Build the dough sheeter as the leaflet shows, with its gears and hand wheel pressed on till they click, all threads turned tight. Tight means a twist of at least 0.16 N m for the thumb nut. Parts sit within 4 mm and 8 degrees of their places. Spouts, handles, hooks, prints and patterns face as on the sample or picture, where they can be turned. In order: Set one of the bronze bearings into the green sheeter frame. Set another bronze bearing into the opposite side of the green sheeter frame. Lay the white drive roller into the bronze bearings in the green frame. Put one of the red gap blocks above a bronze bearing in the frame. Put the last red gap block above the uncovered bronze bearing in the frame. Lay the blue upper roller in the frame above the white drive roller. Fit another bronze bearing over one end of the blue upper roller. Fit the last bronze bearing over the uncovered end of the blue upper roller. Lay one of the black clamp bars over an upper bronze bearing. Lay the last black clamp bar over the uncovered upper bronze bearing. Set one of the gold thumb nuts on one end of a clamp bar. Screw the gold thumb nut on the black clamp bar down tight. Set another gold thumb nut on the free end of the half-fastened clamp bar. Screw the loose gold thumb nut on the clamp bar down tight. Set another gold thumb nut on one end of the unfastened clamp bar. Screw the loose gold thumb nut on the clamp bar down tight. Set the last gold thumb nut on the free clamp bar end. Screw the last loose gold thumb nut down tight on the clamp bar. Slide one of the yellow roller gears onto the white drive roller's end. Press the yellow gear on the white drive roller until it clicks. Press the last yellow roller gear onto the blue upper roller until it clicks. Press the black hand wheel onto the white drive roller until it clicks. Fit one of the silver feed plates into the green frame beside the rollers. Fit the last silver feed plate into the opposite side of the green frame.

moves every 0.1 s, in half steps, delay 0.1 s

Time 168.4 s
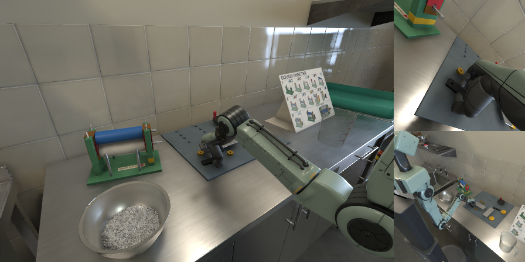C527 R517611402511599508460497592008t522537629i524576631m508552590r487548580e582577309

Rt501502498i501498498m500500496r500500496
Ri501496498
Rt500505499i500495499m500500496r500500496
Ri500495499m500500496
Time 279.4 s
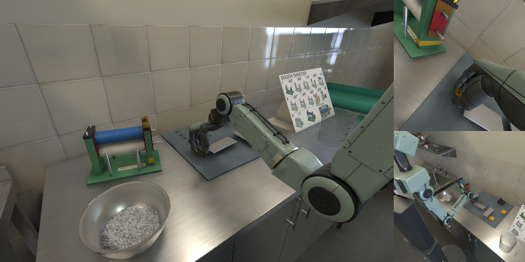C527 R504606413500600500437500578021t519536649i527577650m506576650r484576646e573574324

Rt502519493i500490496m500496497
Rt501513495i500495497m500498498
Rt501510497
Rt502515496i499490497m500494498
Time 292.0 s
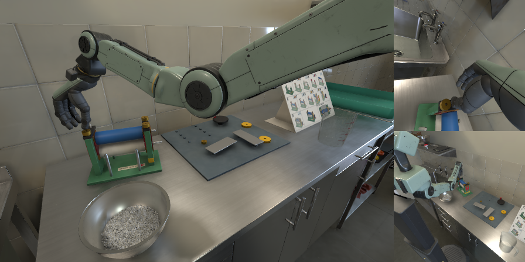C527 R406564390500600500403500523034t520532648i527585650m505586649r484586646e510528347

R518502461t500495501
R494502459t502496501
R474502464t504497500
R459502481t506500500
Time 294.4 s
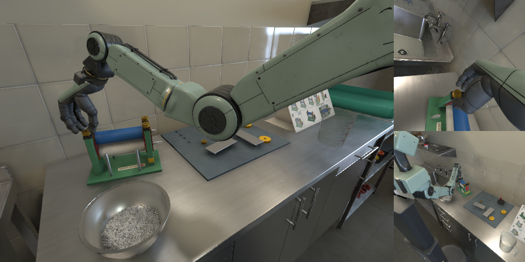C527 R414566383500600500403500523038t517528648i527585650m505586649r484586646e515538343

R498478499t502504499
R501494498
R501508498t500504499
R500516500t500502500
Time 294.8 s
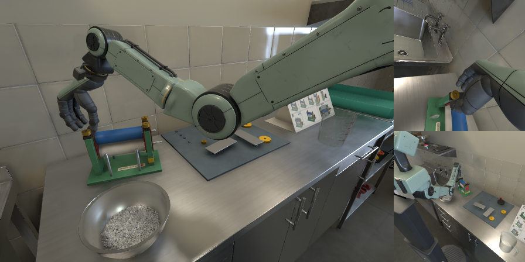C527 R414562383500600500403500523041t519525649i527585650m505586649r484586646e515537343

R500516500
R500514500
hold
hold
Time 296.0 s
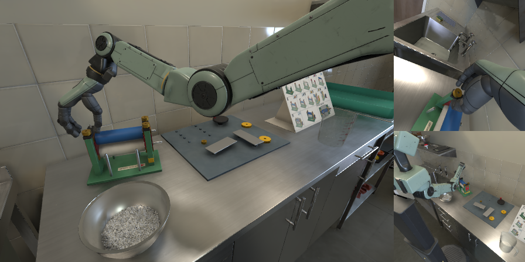C527 R414566384500600500406500466039t520527649i527585650m505586649r484586646e511526353

R502500501498464499500
R502498501498472499500
hold
hold
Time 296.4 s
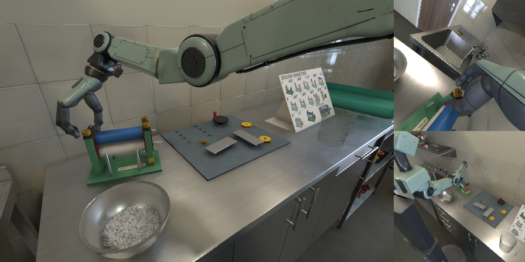C527 R414566384500600500419500441039t520527649i527585650m505586649r484586646e507512358

R500500500500500500500
Rt500503500i500497500m500497500r500496500
Rt500507500i500493500m500494500r500493500
Rt500510500i500490500m500491500r500490500
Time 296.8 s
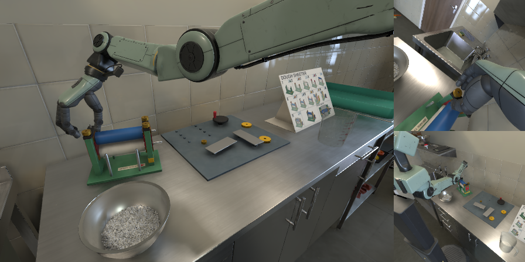C527 R414566384500600500420500440038t520527649i527585650m505585649r484585646e506511358

Rt500511500i500489500m500489500r500489500
Rt500501500i500499500m500499500r500495500
Rt501507497i500496498m500501499
Rt502522492i500488495m500498498
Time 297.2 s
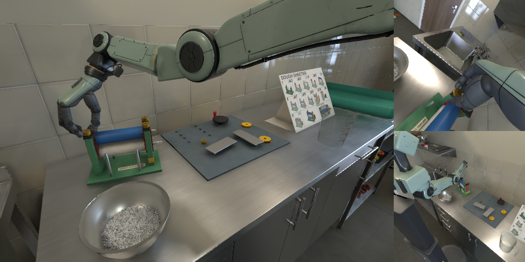C527 R414566384500600500420500440020t520536649i527577651m505575650r484573646e506511358

Rt504535485i499479492m500492496
R498498499500508500500t504534485i499479492m500492497
R497498498502524501500t504534485i499476491m501491497r500498500
R497498498502534501500
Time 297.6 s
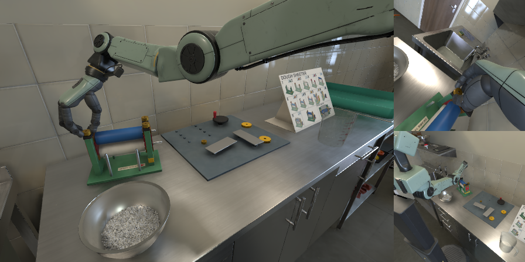C527 R415566384501600500418500442016t520540647i527576649m505575648r484574646e507513358

R497498498500540500500r500498500
R496498499500550500500
R496498499500562500500
R496498499502566501500
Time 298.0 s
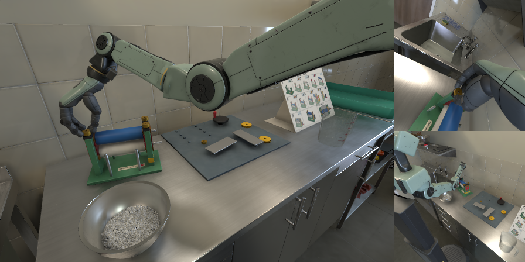C527 R414566384501600500405501470015t517540647i529574649m506575649r484572646e512527352

R496498499502570501500
R494498501502574501500t510535485i498480492m500490496
R494498501500574500500
R493498503500574500500
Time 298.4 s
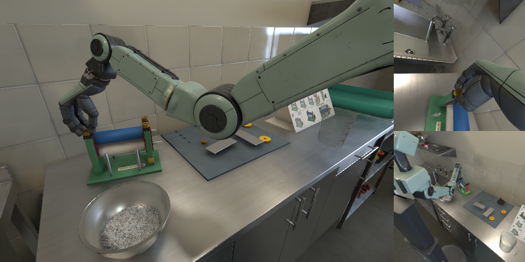C527 R414566383500600500402500522015t515540647i529573649m506575649r484572646e515538343

R495498504503574500500t512535485
R495498504503574500500
R495498504503576500500
R495498504503576500500
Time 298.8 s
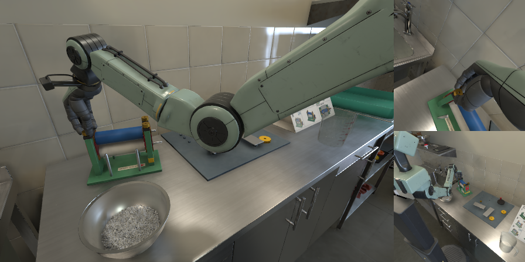C527 R414566383500600499428501569015t516540647i528573649m505575649r484572646e513539335

R497498505503574500500t513535484
R497498505500574500500
R497498505500570500500
R497498505503558500500t514535484m500489495
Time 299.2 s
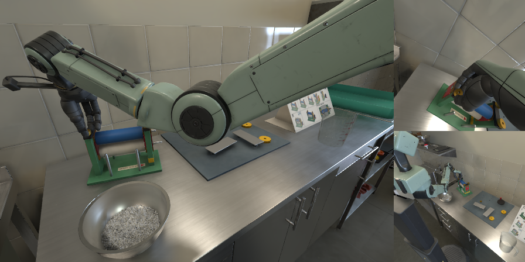C527 R413566383500600499476501597015t515540647i528573649m505575649r484572646e504531330

R498498506501548498500
R498498506501538498500t516535484
hold
hold
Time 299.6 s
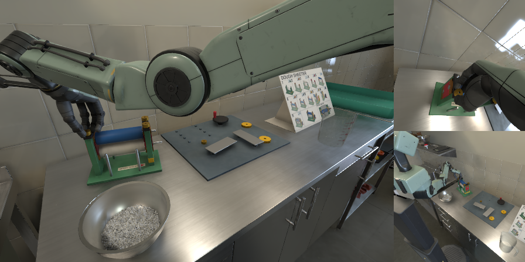C527 R413566383500600500512500599015t514540647i528573649m505575649r484572646e496517330

R501498506500504500500t518536484
hold
hold
Rt511521493i498489496m501494497
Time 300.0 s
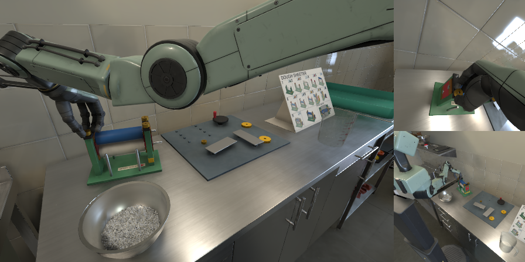C527 R413566383501600500514500599015t514540647i529573649m505575649r484572646e495515330

Rt501502500i500499500m500499500
Rt500499500i500501500m500501500r500501500
hold
Rt502501499i500502500m500501500r500502500
Rt502501499m500502500r500502500
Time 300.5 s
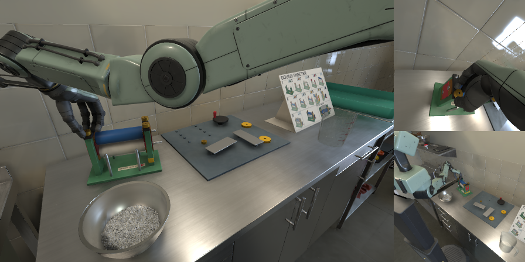C527 R413566384501600500514500599020t513536648i529574649m505577649r484573646e495515330

Rt502498499i500505500m500505500r500505500
Rt504494500i500507500m500505500r500508500
Rt506494501i499506501m500504501r500508500
Rt506495502m500501501
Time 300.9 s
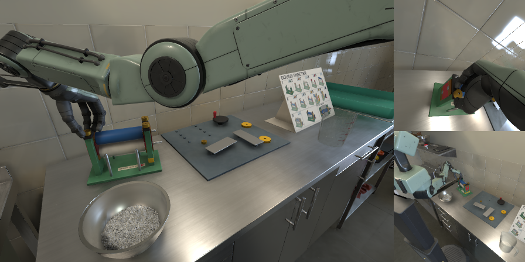C527 R413566384501600500515500599027t514533647i529578649m505581649r484578646e495515330

Rt503499502
Rt501501501
hold
hold
R501500498500484500500t500499500i500501500m500501500
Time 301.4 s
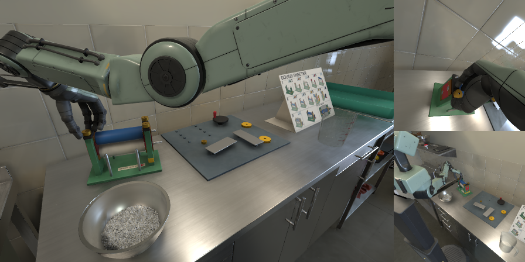C527 R413566384501600500515500599033t520530649i528582650m505582650r484583646e495515330

R501500498499466502500t500497500i500503500m500503500r500503500
R501500498499452502500
R501500498500446500500
R503500500500450500500
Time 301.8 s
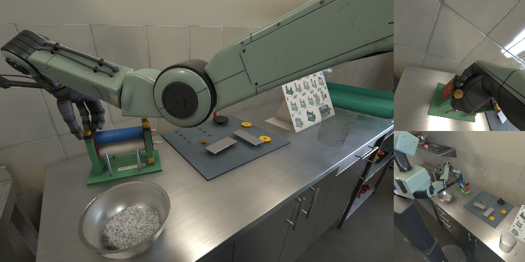C527 R413566384500600500492500600037t520528649i528584650m505584650r484585646e500525330

R502500501499460502500
R500500500500478503500
hold
R498500499500500500500
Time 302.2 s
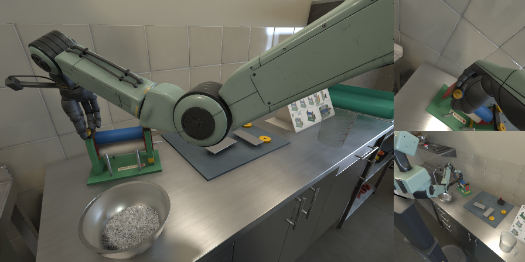C527 R413566384500600500464500593038t520527649i528585650m505585650r484586646e506534331

Rt500504500i500498500m501499500r500497500
Rt500507500i500494500m501495500r500494500
Rt500510500i500491500m500492500r500491500
Rt500511500i500490500m500489500r500490500
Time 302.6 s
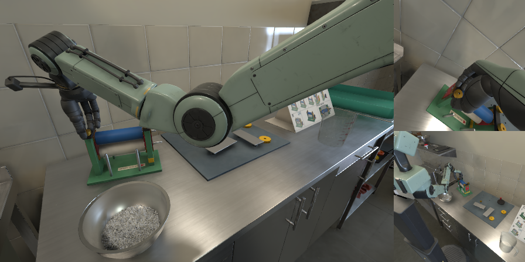C527 R413566384500600500463500593033t520530649i528583650m505583650r484583646e506534331

Rt500505500i500494500m500489500r500494500
Rt500499499i500494500m500495500r500494500
Rt500509498i499496499m500499499r500495500
Rt502524492i499489496m500496497
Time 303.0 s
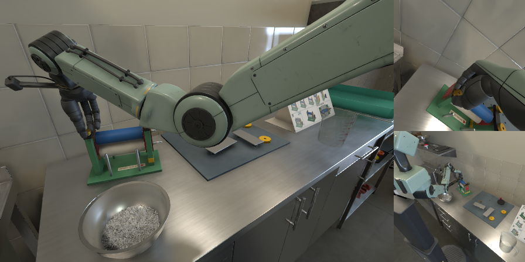C527 R413566384500600500464500593019t520535650i528574650m505574651r484574646e506534331

Rt504537486i499483493m500492496
hold
R500498503500502500500t503536484i499481492m501489495
R499498504500516500500t503534485
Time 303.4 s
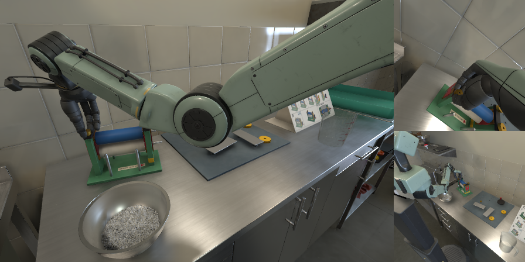C527 R413566383500600500463500593015t520540648i528572650m504575650r484570646e506534331

R499498504500532500500t503533486i499482493
R499498504500546500500i499483493
R501498506500556500500t505532487i499484494
R503498507501552498500t507530488i498485494
